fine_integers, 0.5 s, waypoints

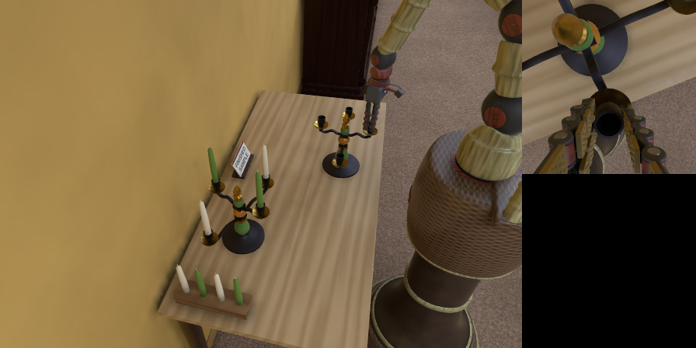R 376 -264 237, 0 0 -100, -26 -97 0, 28. Base. Camera 301 1000 1177, 28 -66 -70, -94 -35 -5
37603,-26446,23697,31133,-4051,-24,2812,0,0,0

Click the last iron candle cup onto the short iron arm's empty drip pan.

37659,-26416,22480,31200,-4043,-3,0,4,4,-1
